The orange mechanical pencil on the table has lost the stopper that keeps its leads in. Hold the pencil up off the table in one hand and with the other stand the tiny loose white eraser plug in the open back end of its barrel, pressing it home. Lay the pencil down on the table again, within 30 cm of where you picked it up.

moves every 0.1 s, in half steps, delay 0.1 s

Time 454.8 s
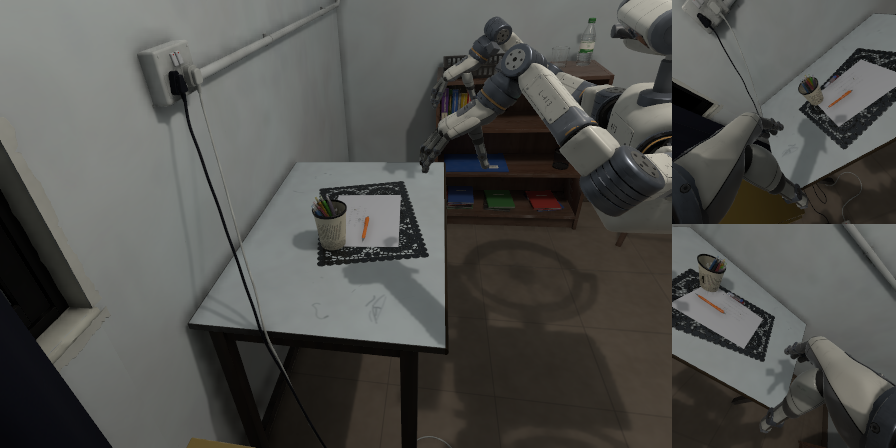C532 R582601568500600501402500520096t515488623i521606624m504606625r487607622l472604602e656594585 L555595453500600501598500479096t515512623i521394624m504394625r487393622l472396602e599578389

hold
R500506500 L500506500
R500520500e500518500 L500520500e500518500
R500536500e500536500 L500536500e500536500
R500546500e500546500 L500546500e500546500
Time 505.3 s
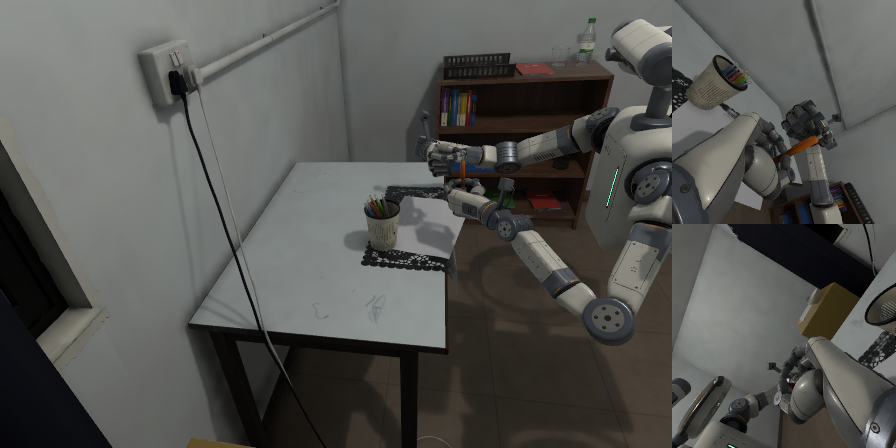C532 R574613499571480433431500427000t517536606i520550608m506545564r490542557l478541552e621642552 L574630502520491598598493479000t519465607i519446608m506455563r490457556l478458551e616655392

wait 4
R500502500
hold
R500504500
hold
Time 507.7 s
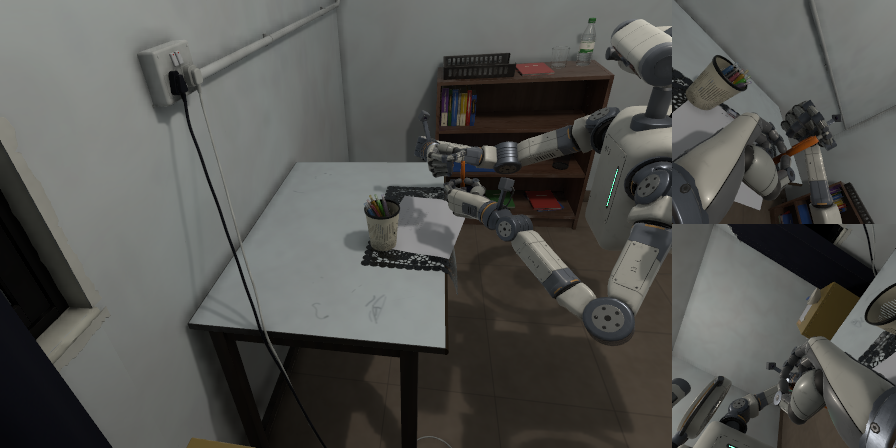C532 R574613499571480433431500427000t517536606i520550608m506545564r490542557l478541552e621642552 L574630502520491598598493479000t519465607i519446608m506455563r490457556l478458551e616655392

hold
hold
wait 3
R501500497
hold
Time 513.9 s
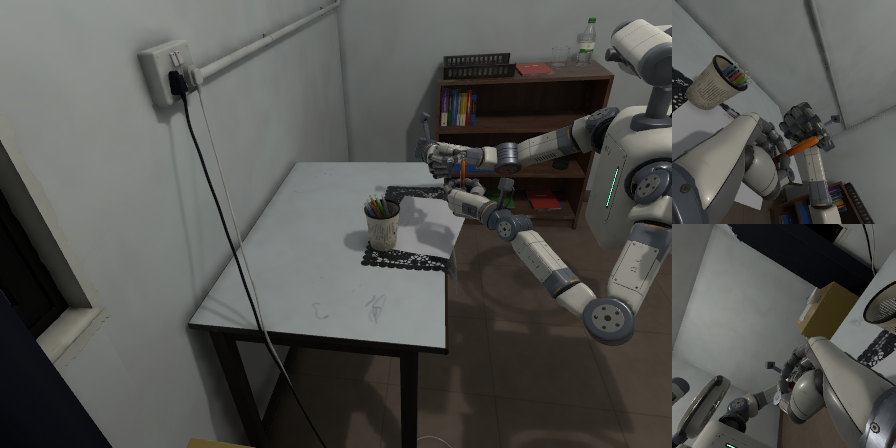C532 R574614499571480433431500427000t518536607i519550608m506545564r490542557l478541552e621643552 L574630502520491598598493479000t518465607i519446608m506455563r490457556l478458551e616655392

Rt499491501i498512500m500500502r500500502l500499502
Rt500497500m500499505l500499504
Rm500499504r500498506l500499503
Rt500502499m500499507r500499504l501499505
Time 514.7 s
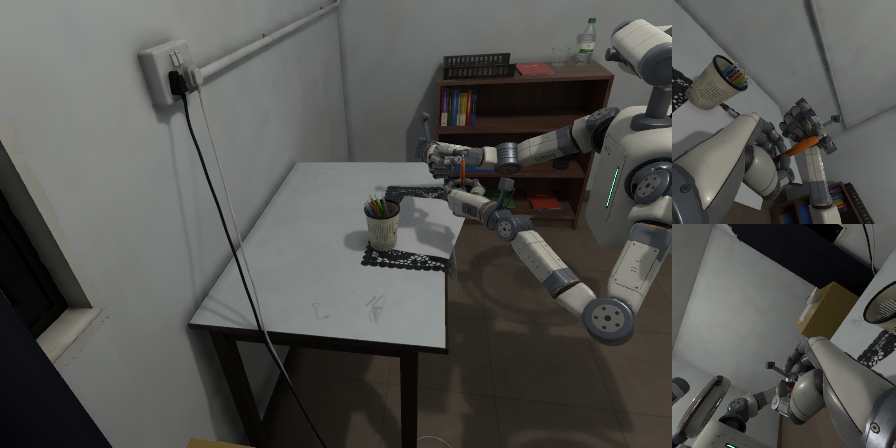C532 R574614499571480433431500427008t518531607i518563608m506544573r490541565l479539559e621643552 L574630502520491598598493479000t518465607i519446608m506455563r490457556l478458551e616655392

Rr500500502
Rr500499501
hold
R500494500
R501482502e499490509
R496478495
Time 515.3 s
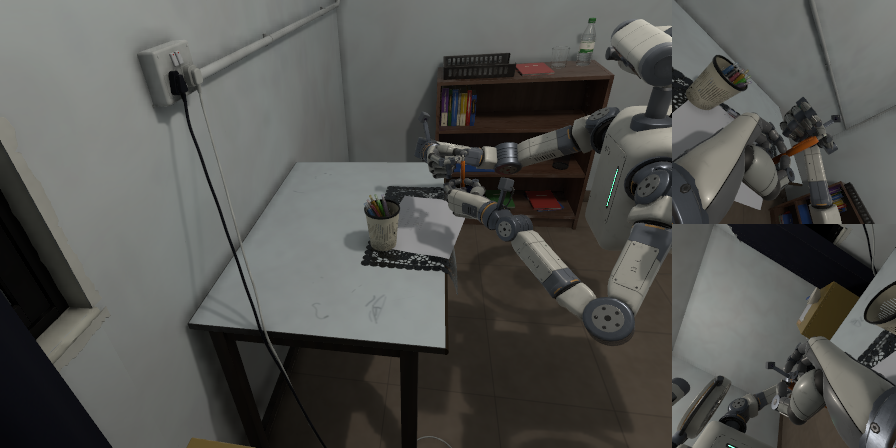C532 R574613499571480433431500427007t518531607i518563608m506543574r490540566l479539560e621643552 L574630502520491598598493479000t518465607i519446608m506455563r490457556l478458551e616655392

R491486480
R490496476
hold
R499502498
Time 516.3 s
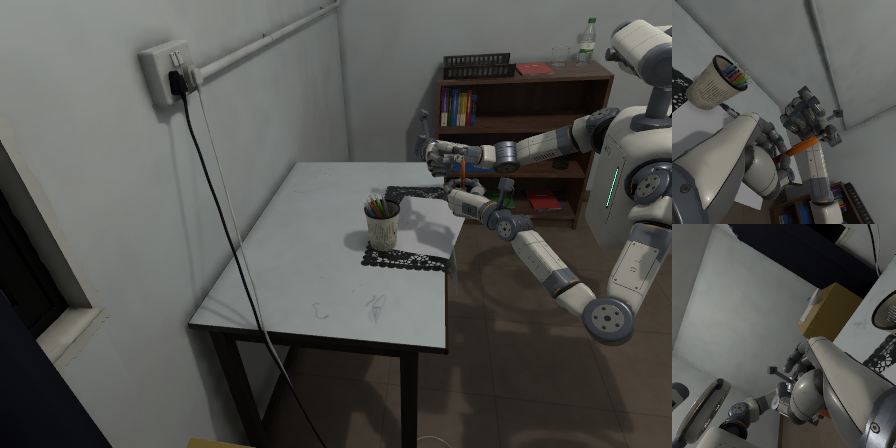C532 R572611495571480433431500427007t518531607i518563608m506543574r490540566l479539560e619641551 L574630502520491598598493479000t518465607i519446608m506455563r490457556l478458551e616655392

R501508497
R499510498
R499510498t499501500
R502510499
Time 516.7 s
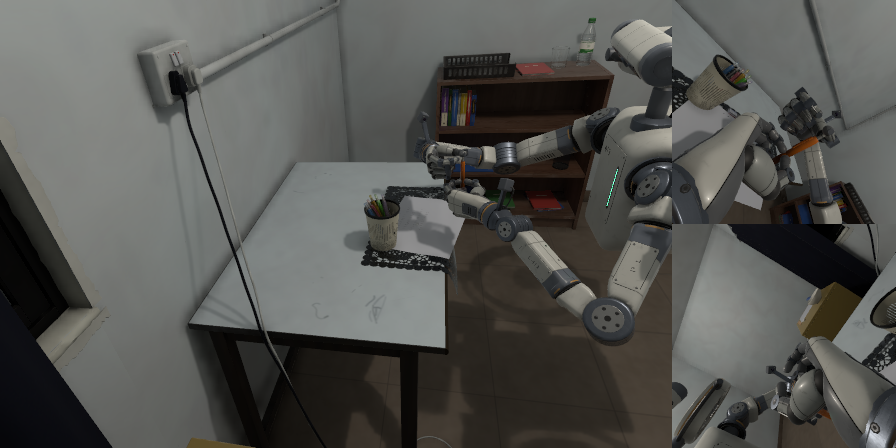C532 R572613495571480433431500427008t519531607i518563608m506543574r490540566l479539560e619642551 L574630502520491598598493480000t518465607i519446608m506455563r490457556l478458551e616655392

R502512499
Rt497501499
R499504498
R500496500
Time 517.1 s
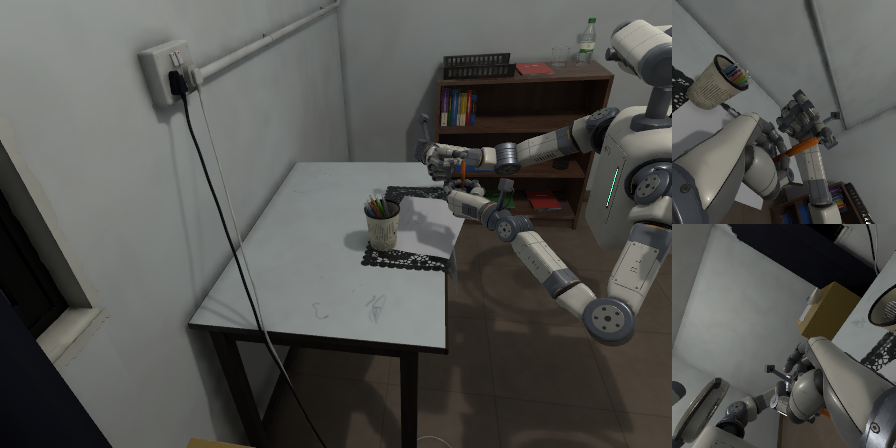C532 R572614495571480433431500427007t520531607i518563608m506543574r490540566l479539560e620642551 L574631502520491598598492480000t517465607i519446608m506455563r490457556l478458551e616655392

R500488500t496500499
R498480501t496500499
R498478501t496500500
hold
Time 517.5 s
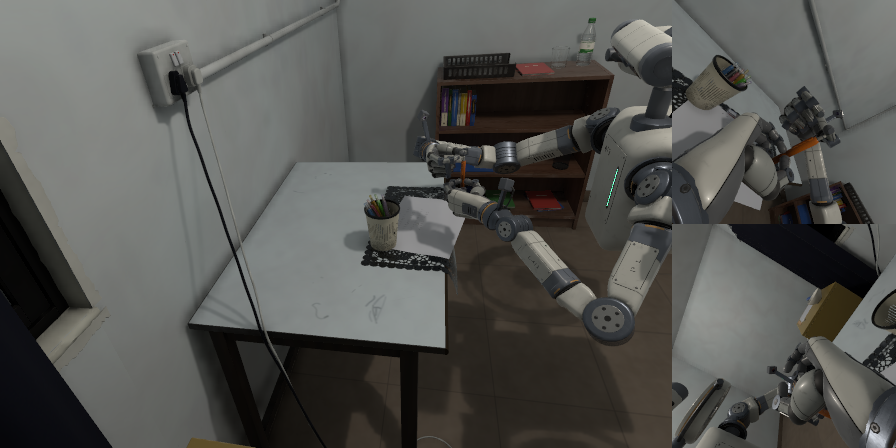C532 R572611495571481433431500427007t516531606i518563608m506543574r490540566l479539560e619641551 L574630502520491598598493479000t517465607i519446608m506455563r490457556l478458551e616655392

R501494502t501500501
Rt503500500
hold
hold
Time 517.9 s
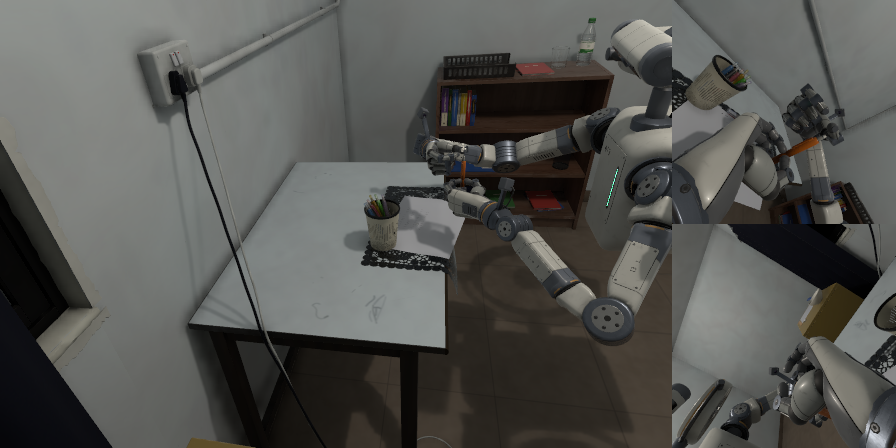C532 R572610495571480433431500427007t517532606i518563608m506543574r490540566l479539560e619640551 L574630502520491598598493479000t517465607i519446608m506455563r490457556l478458551e616655392

R502506499
R504512499
R502514499
R500512500
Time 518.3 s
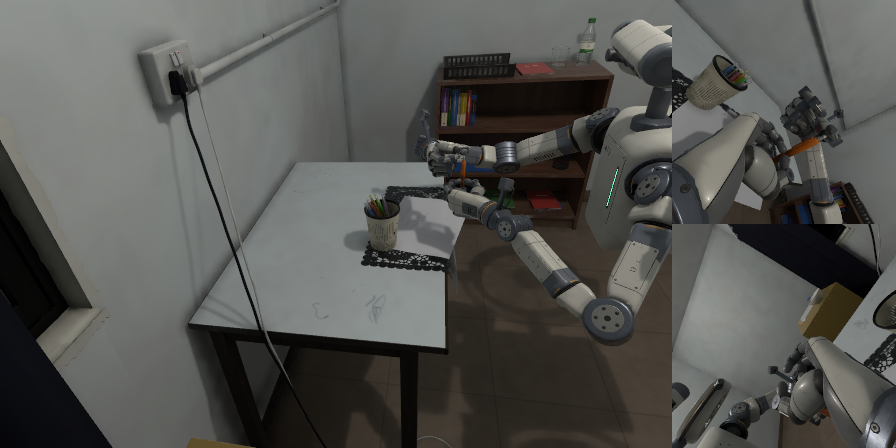C532 R573611495571480433431500427007t518532606i518563608m506543574r490540566l479539560e619642551 L574630502520491598598493479000t517465607i519446608m506455563r490457556l478458551e616655392

R499510498
R501512497
R502512499
R500512500
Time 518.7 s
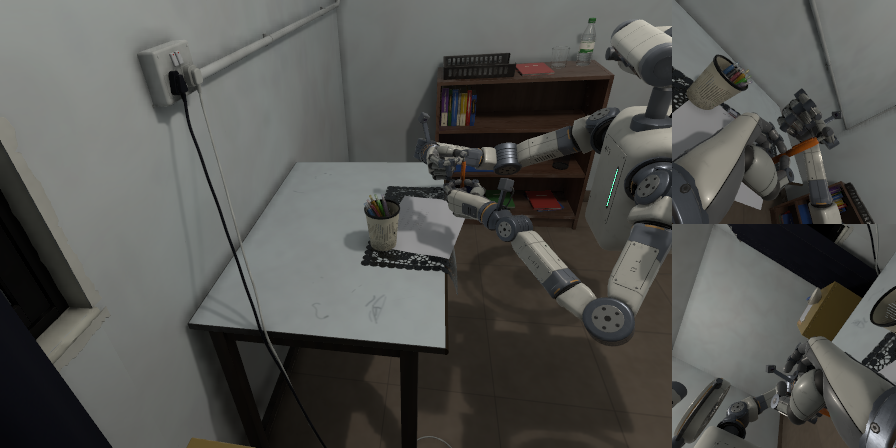C532 R573613495571480433431500427007t519531606i518563608m506543574r490540566l479539560e620642551 L574631502520491598598493480000t517465607i519446608m506455563r490457556l478458551e616655392

R500510500t497500500 Lt502491493
R499510498t497500501
Rt496500500
Rt495500500
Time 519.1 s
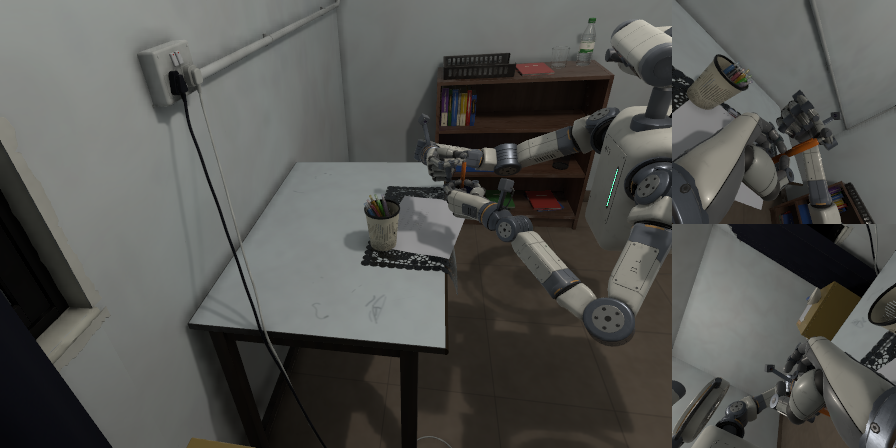C532 R573615495571481433431500427007t518531607i518563608m506543574r490540566l479539560e620643551 L574630502520491598598493479000t517464605i519445609m506455563r490457556l478458551e616655392

R500492500 Lt502494498
R502480499 Lt501496499i501505497m500500501r500500501l501501501
R501474502t501500500 Lt500501503i501504497m500500502r500501502l501501502
R499476504t502500500 Lm500501503r500501503l501501503
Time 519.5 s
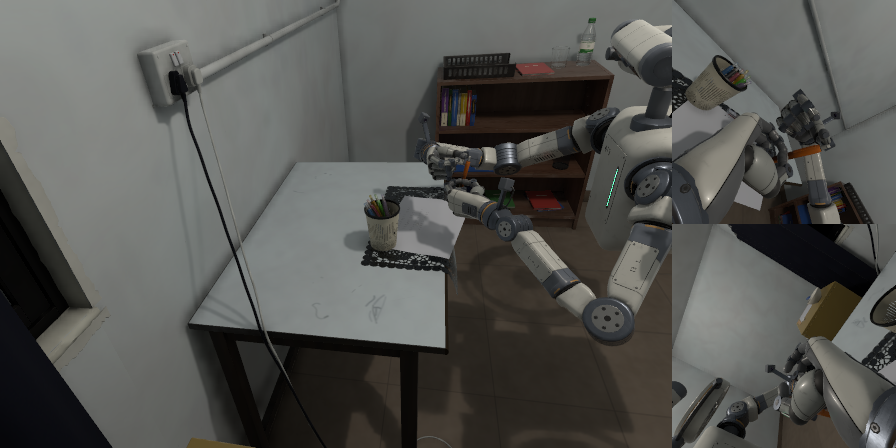C532 R573612495571480433431500427007t515531606i518563608m506543574r490540566l479539560e620642551 L574630502520491598598493479000t518459602i519447609m506455563r490457556l478458551e616655392

R499484503 Lm500501503
Lt500500502i501505497
hold
hold
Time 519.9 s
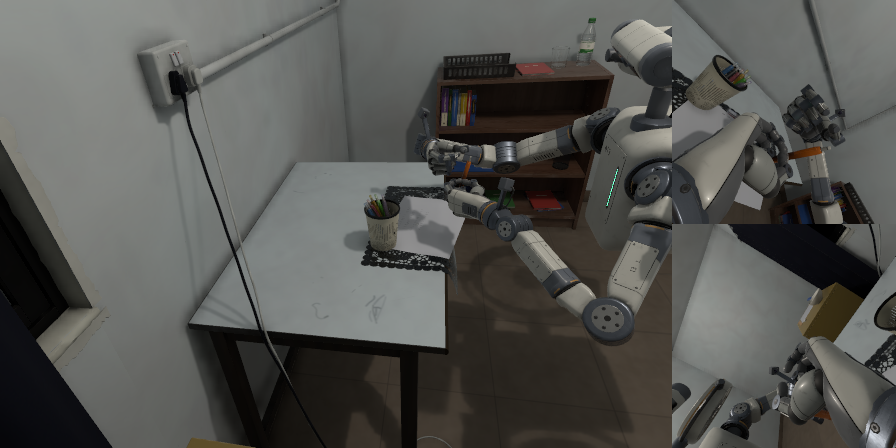C532 R573610496571480433431500427007t517531606i518563608m506543574r490540566l479539560e619641551 L574630502520491598598493479000t518459603i519447609m506456567r490458559l479459554e616655392

Lt500499501i501506496r500500501
hold
Lt500497500i501507495m500499499r500500499l500500499
hold
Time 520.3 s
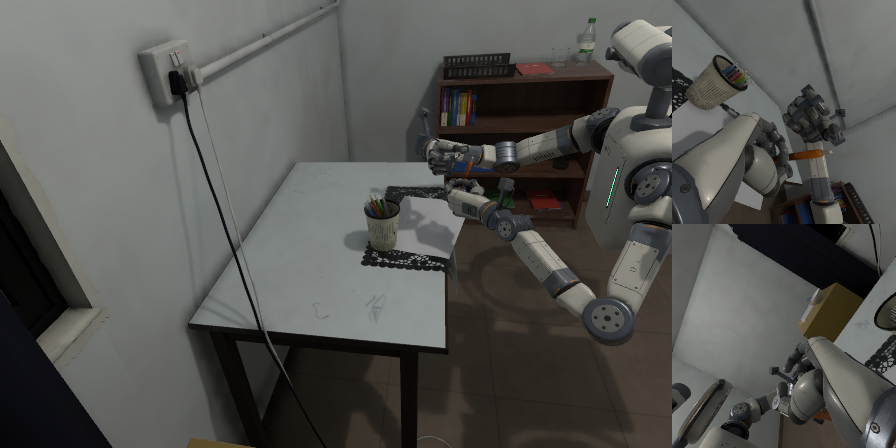C532 R573610496571480433431500427007t517531606i518563608m506543574r490540566l479539560e619641551 L574630502520491598598493479000t518459604i520448609m506456567r490458560l479459554e616655392

R501496502 L500502500t501496499i501508494m500499498r500499497l500499498
R502480506504504501500 L498514501496500499500m500500498
R503462516510506503500 L491528499492500501500m500500498
R507450533520512508500e509458544 L476538498484498503500t500496499m500500498r499500499l500500499e482474489
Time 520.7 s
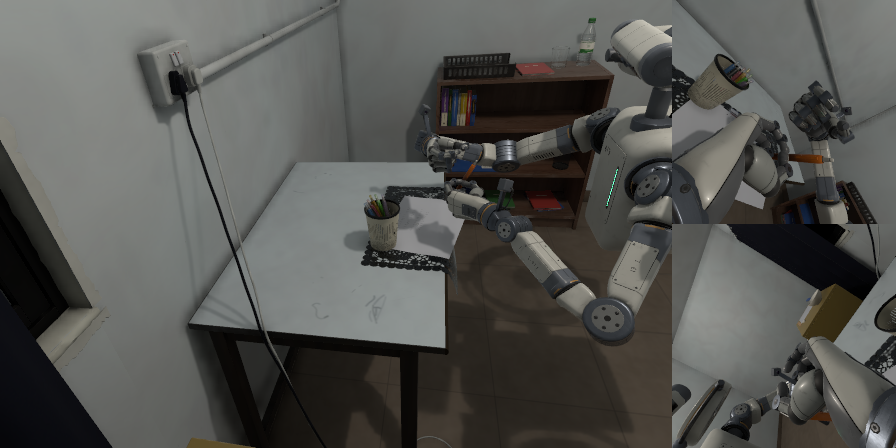C532 R573606497570483430430502429007t517531606i518563608m506543574r490540566l479539560e619639553 L573633502520494598598492480000t518459604i522449609m506455564r490457557l478458552e615654392

R513444550527516512500 L461544499476498504500t500497499i498506495e469460490
R514450571532518512500 L447544499472500504500t500499500i498504496e456450496
R512466585532518512500 L436540499469500502500m500500501l501500500e451446504
R509480594532518512500 L434532500468498505500t500499500i501504497m500500502r500500501l501500501e450444509
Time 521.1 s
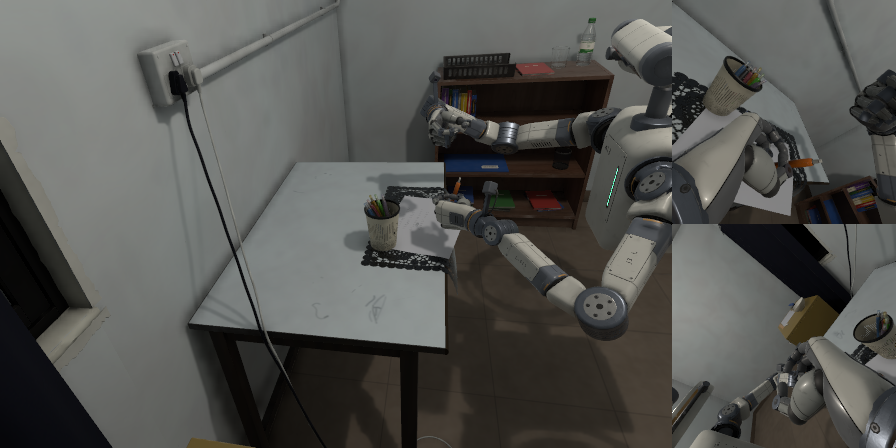C532 R575598508562503422422509438007t517531606i518563608m506543574r490540566l479539560e622630563 L564642502519511597598491481000t518459604i519449608m506455563r490457556l478458551e610647391

R510490596532518512500 L443524501468498505500t500498500i501505497
R507500595532518512500 L453520499466498505500t500497500m500499500
R506508591531516510500 L466516499468498505500t501496499i501506496m500500499r500500499l500500499
R504514583532516512500 L476512498468498505500
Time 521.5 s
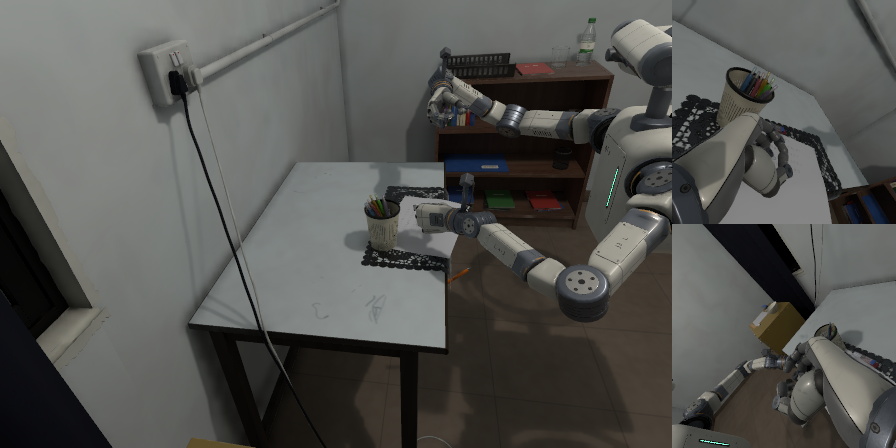C532 R575597529549528417413514453007t517531606i518563608m506543574r490540566l479539560e628620571 L553649502518535592598491485000t518459605i520449608m506455564r490457557l478458552e600636393

R503518575534518512500 L482510496467498503500t501495498i501507495m500500499
R502524567534518512500 L489508498467498503500t500499500i500503498m500499498r500499498l500499499
R501530559532518512500 L493510498468500505500t500500501m500500501r500500501l500500501
R499540540532518512500 L497512499468500505500t500501500i500502498m500501503r500501502l501501502
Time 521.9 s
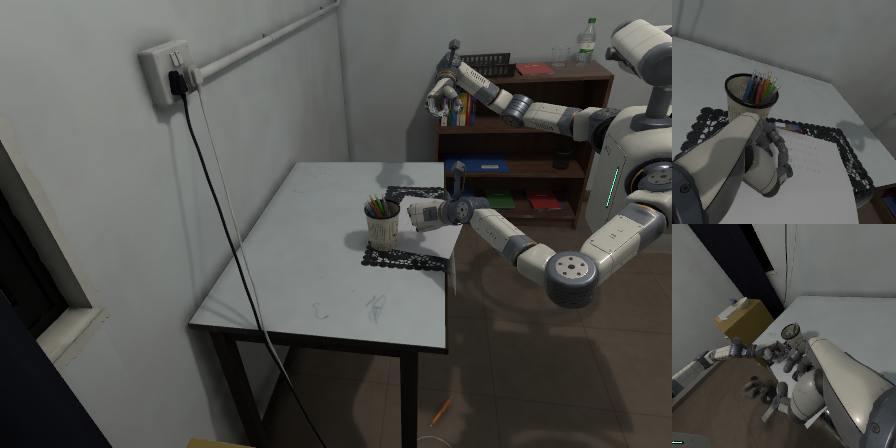C532 R575603545535551421406515469007t517531606i518563608m506543574r490540566l479539560e633614576 L549652501515557581599490488000t518459605i519449608m506454562r490457556l478458551e595631397

R496548525534518512500 L499512498468498505500m500501504r500501503l501502503
R495552517534518512500 L500512500468498505500m500501503r500501503
R494550513532518512500 L501514502468500505500m500500502l501500502
R496548512532518512500 L501516502468500505500e480474534
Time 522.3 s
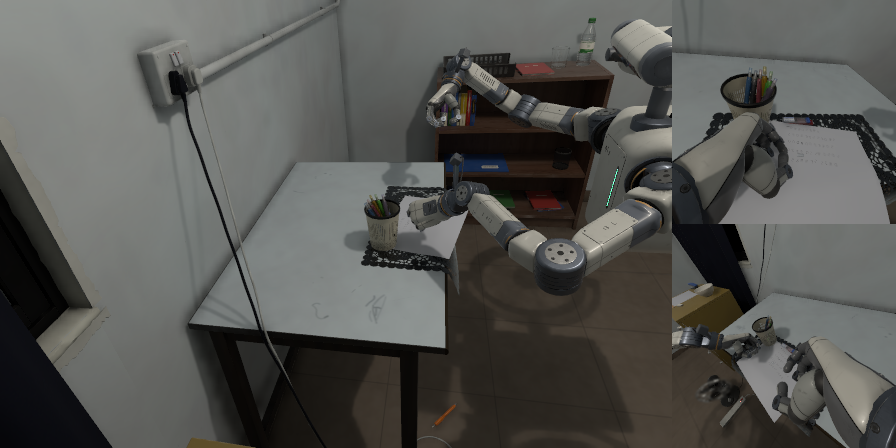C532 R574614551519571433402512485007t517531606i518563608m506543574r490540566l479539560e641616580 L549655501512575565599491491000t518460605i519449608m507456566r490458559l478460554e592627402

R496546512532518512500 L501518502468498505500m500500501
R498544511534520512500e548502515 L501520502468498505500
R498542511534520512500e547500513 L501522504467500503500m500500501
R498540511532518512500e542498511 L499522503468500505500
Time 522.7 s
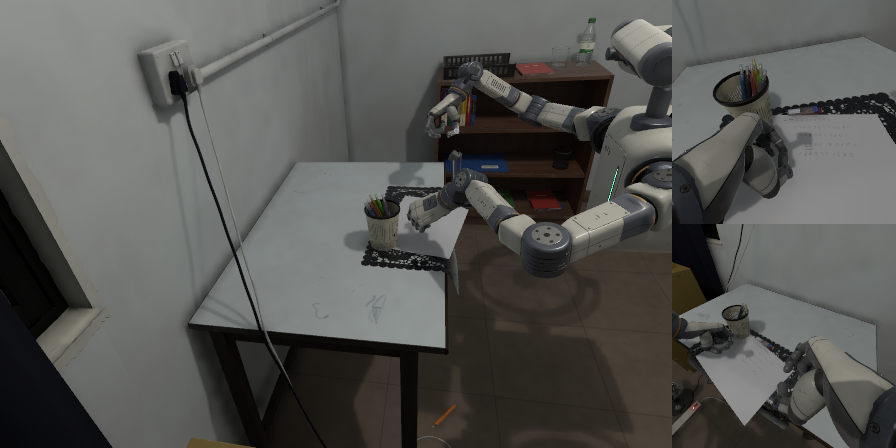C532 R572625554501588453400502503007t517531606i518563608m506543574r490540566l479539560e653618584 L549661500509590543600493494000t518460605i519449608m507456567r490459560l479459555e587621411

R497538510531518510500 L501522504468498505500
R498536507531518510500 L501520504468498505500
R498534505532518512500 L501518502470498504500
R498530505531518510500 L501514502476500504500
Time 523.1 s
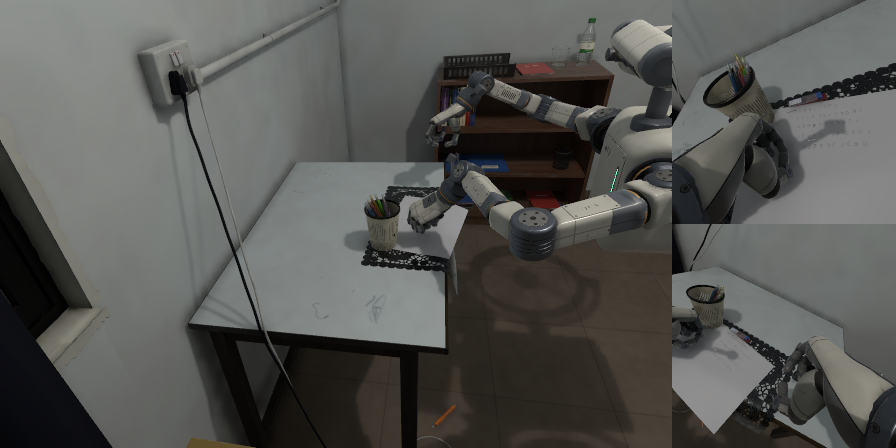C532 R571632557489596473401493514007t517531606i518563608m506543574r490540566l479539560e658618586 L549665500506597523600495496000t518460605i519449608m507456568r490459560l479459555e585620419

R499526504526516508500 L501512502484500501500
R499522503519510506500 L501506502492500501500
R499516503515508506500
R499508503510504503500
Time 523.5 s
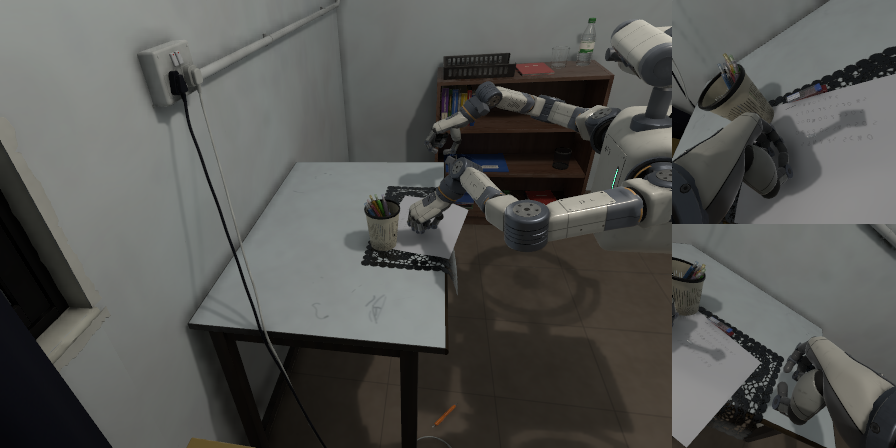C532 R570638558481598491404483522007t517531606i518563608m506543574r490540566l479539560e661618586 L549667500505599513600496497000t518460605i519449608m507456568r490459560l479459555e584619424

hold
R500500500
hold
L499496498
L506480492
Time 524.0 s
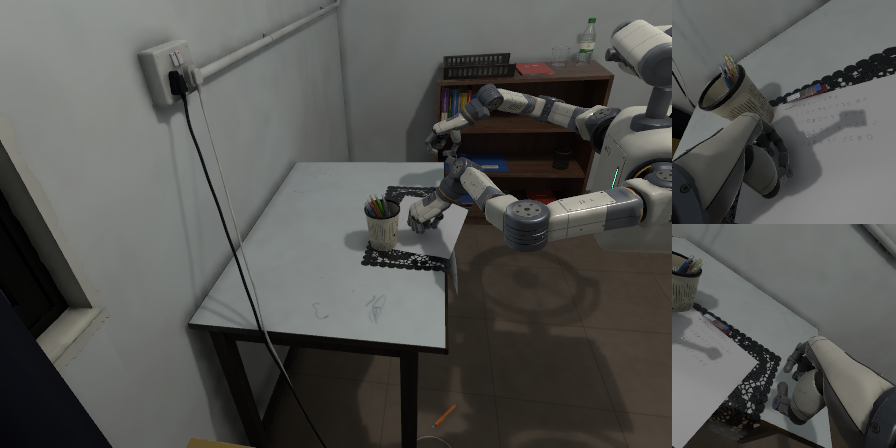C532 R570638558480598494404482523007t517531606i518563608m506543574r490540566l479539560e661618586 L549667500505599513600496497000t518460605i519449608m507456568r490459560l479459555e584619424

L510460480499502504500
L506446458496510512500e503468453
L498438433494516519500e510464425
L489448419493518523500e518472411
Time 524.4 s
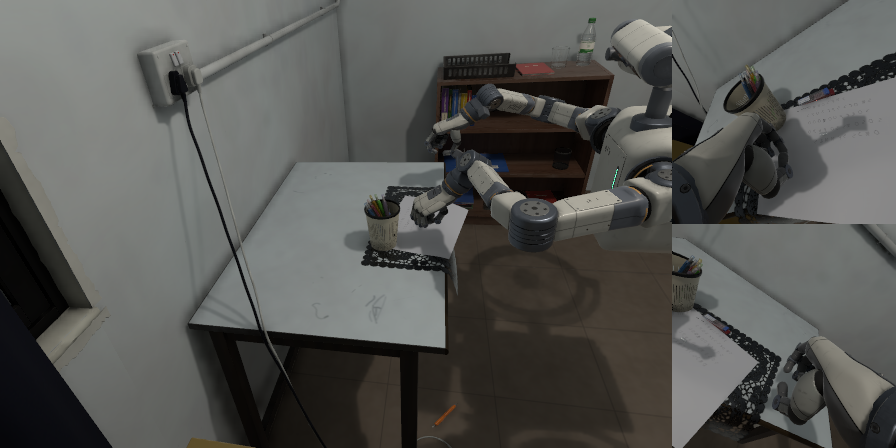C532 R570638558480598494404482522007t517531606i518563608m506543574r490540566l479539560e661618586 L550658493499599511600502492000t518460605i519449608m507456568r490459560l479459555e585615419

L480466418494520525500
L478482425494520525500
L477488434495518523500
L484496453495514517500
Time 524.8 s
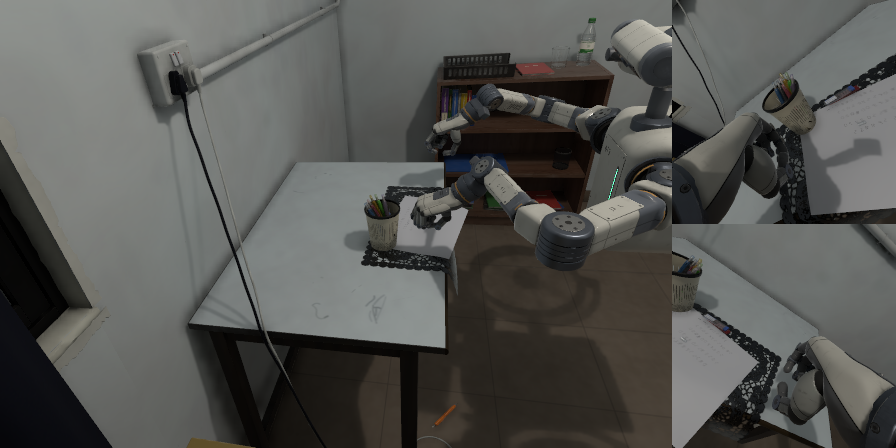C532 R570638558480598494404482522007t517531606i518563608m506543574r490540566l479539560e661618586 L545651476481598508595520478000t518460605i519449608m507456568r490459560l479459555e590611400

L488498470497508510500
L493498486498504505500t500499501
hold
hold
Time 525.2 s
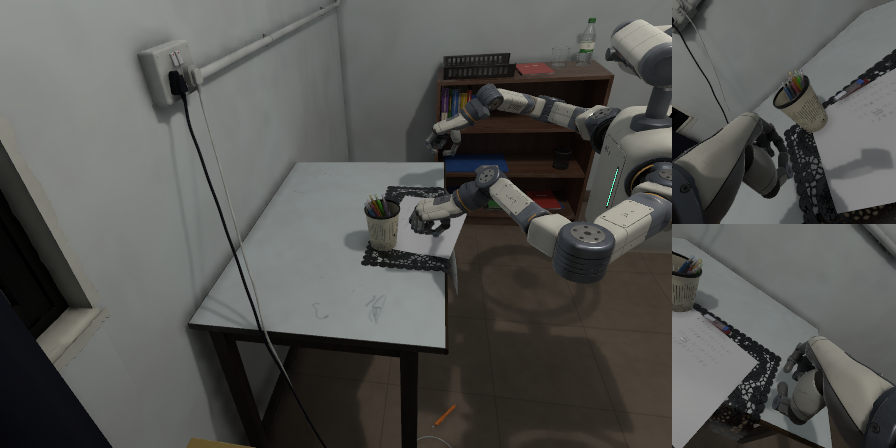C532 R570638558480598494404482522007t517531606i518563608m506543574r490540566l479539560e661618586 L543650470475597507592526472000t518460605i519449608m507456568r490459560l479459555e594612392

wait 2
Li501502499
Lt510496502i499494505m500501505r500501501
Lt531483500i497461513m498495532r500504514l501501505
Lt542468490i501427502m497456556r497484549l499499528
Lt536456477i507422485m494401536r493433556l490468548
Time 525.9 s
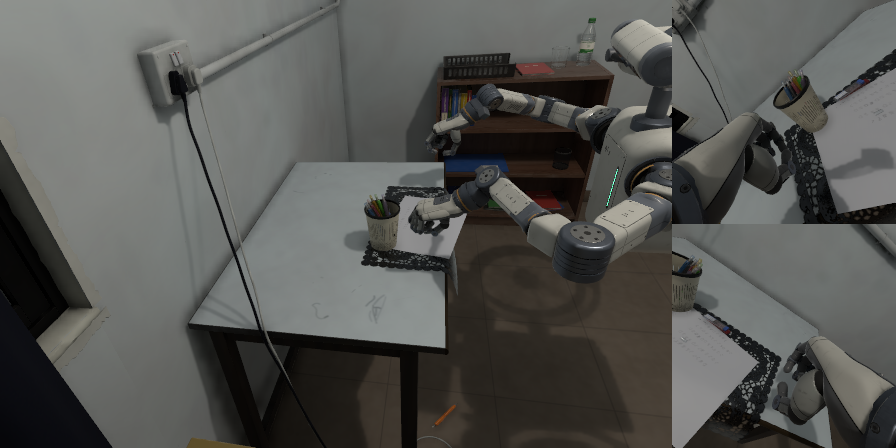C532 R570638558480598494404482522007t517531606i518563608m506543574r490540566l479539560e661618586 L543650470475597507592526472000t538451608i517426620m508457588r490462569l479460558e594612392

Lt513453469i509447476m497398502r493399525l481425531
Lt495465475i507477483m503438481r495416493l482424505
Lt489479484i503497497m504482487
Lt493495497i498512512m502501501l497485489
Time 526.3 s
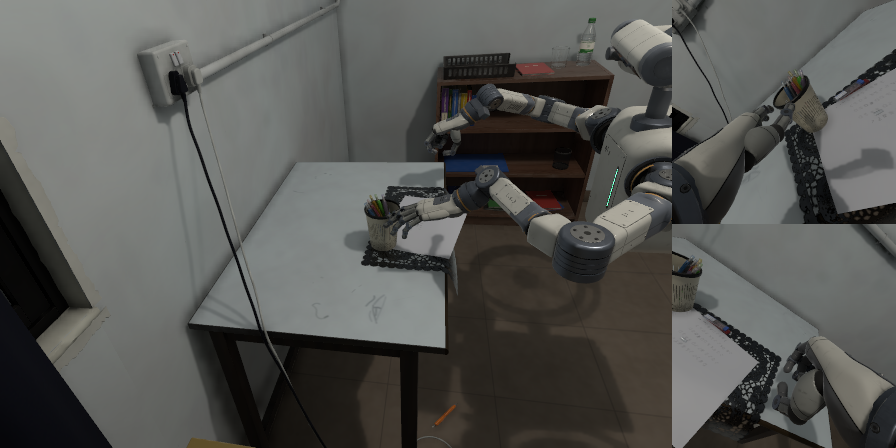C532 R570638558480598494404482522007t517531606i518563608m506543574r490540566l479539560e661618586 L543650470475597507592526472032t564403578i525359599m502354609r483370611l463396600e594612392

Lt497514509i491541526m500537518r501517510l499501501
Lt491530515i490570526m500586505r504570512l504535515
Lt480543510i495576513m502594469r507595479l514571499
Lt470544498i499551501m503563450r506574454l516571470
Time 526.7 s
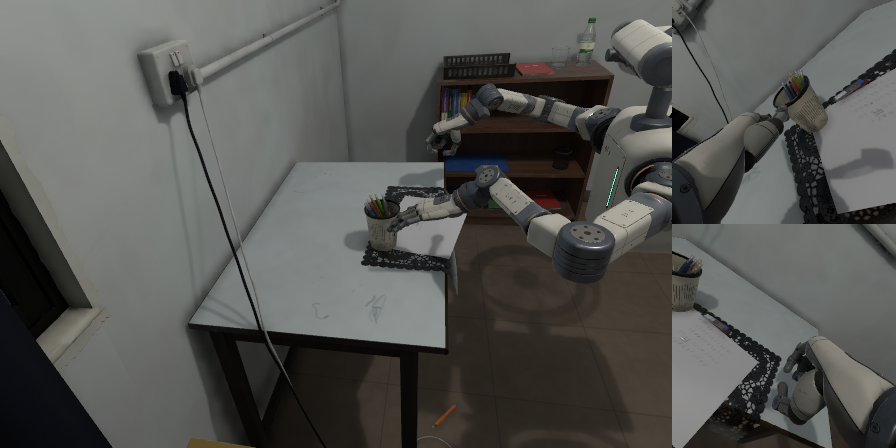C532 R570638558480598494404482522007t517531606i518563608m506543574r490540566l479539560e661618586 L543650470475597507592526472000t553410584i517396624m503394626r484386617l461391596e594612392

Lt476532496i501524497m502521462r504530453l508542457
Lt486517496l505511470
Lt495504497i500503499m500501496r500500492
Ri500501501 Lt497503497i501505499l501500497
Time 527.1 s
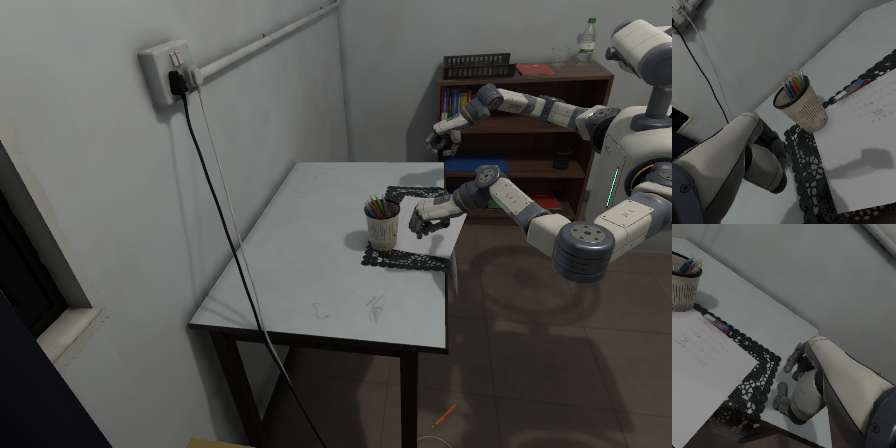C532 R570638558480598494404482522007t517531606i518563608m506543574r490540566l479539560e661618586 L543650470475597507592526472000t524453583i517447626m506456576r490460569l477461563e594612392

Rt512506502i499506504m499500505r500500502 Lm500500499
Rt535521500i497531511m498511532r500500517l500499504 Li500503499
Rt545539489i504564500m496554551r497527548l496508529 Li500501500
Rt536551475i506566488m497598530r492578546l487542544
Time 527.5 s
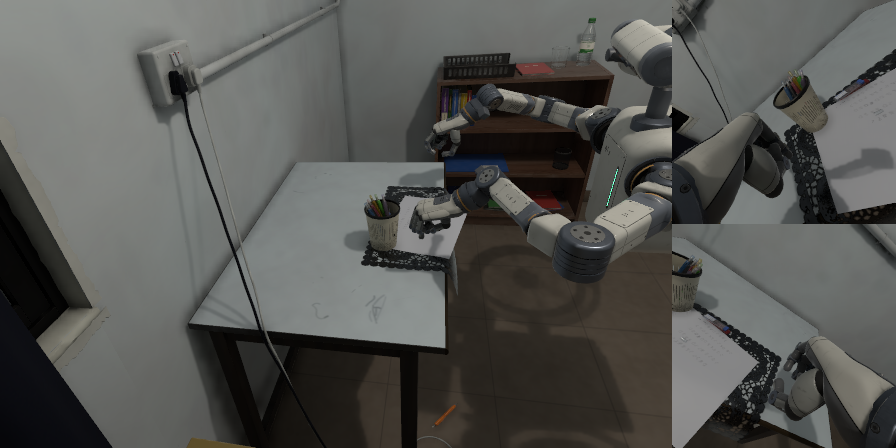C532 R570638558480598494404482522006t531537609i516572614m506543584r490539570l479538560e661618586 L543650470475597507592526472000t521456580i517452625m506457575r490460566l477461560e594612392

Rt509553467i508544482m500598495r493598516l479576525
Rt494537474i507517488r496577485l484574497
Rt485521486i505506495m502512491r500526487l494536490
Rt491504500i499492508m500491506r501504496l500509493
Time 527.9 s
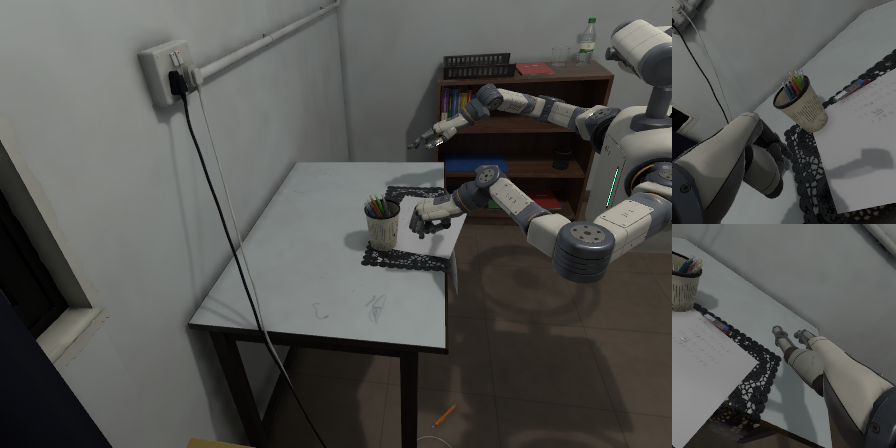C532 R570638558480598494404482522032t565597577i524638602m504649607r482633608l460607598e661618586 L543650470475597507592526472000t521456580i517452625m506456574r490460566l478461560e594612392

Rt495487510i492463524m499457520r501480511l501494504
Rt491471514i490429527m500414501r504432510l507463511
Rt481458509i495422514m502409465r506408477l515430492
Rt470456497i499447502m503441450r506428452l516433466
